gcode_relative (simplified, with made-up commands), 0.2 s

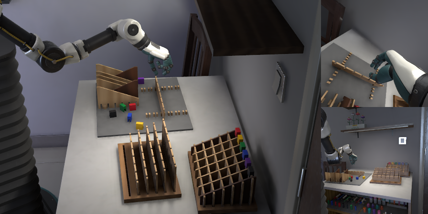R 632 -316 151, 4 -2 -100, 88 -47 4, 16, tips 15 32 124, 24 63 126, 7 62 125, -10 41 66, -22 39 60. Base. Camera -311 -1777 1067, 46 71 -53, 84 -55 -1

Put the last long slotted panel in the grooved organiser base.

G91 G1 X-1.1 Y0.8 Z-17.2 A0.0 B0.0 C0.0 S16.0
